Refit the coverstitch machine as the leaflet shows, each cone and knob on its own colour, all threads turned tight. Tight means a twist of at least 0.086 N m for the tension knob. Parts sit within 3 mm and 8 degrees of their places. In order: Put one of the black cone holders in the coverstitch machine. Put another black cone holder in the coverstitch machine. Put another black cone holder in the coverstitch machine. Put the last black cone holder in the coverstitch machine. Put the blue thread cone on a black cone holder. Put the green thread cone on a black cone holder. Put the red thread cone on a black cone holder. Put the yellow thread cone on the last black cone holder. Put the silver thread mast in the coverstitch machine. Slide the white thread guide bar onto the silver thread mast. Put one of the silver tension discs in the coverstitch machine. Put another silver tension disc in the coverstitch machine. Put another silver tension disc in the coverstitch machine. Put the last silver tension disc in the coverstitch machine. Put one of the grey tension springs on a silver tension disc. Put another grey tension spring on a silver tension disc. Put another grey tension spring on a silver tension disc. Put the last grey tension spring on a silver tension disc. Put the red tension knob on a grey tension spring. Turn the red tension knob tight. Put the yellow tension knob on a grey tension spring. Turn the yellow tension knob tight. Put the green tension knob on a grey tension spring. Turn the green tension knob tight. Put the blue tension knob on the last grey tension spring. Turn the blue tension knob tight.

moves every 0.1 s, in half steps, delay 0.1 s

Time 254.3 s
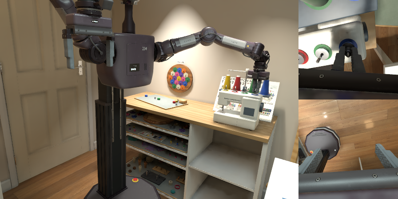C515 R457513393500600500431500427110e407446451 L664563562499600500559500419013e581481568

L498498500
hold
hold
L496498501500500500512
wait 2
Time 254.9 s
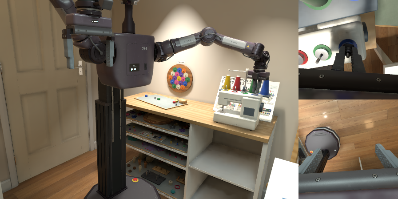C515 R457513393500600500431500427110e407446451 L664563562499600500559501419013e582481567

hold
hold
hold
L496494500
L494478499
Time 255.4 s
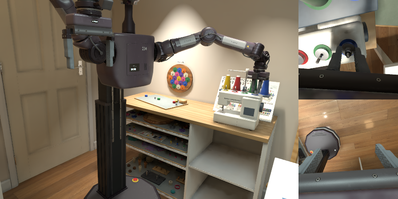C515 R457513393500600500431500427110e407446451 L664563562499600500559501419025e581481567

L488460499
L471448490500498500500
L450446482500496500500
L427458473500494500500
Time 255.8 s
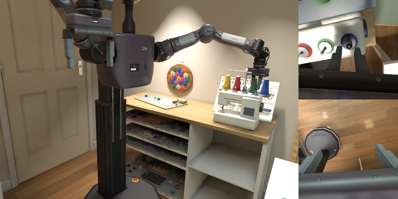C515 R457513393500600500431500427110e407446451 L660554560499600500560500420025e577471570

L411476467500494500500
L417488467500494500500
L431492473500494500500
L450496482e489492527
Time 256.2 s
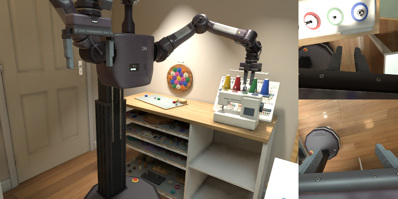C515 R456513393500600500431500428110e407446451 L641549552500600500564500423025e570461581

L469496488e496502516
L484498496500498502500
hold
L496500501500500500500
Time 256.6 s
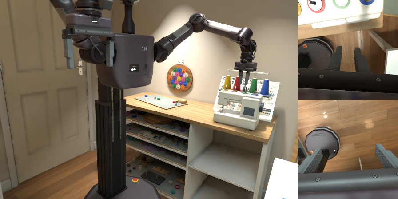C515 R457513393500600500431500427110e407446451 L637549551500600500565500424025e569461584

hold
L498498502
hold
hold
hold
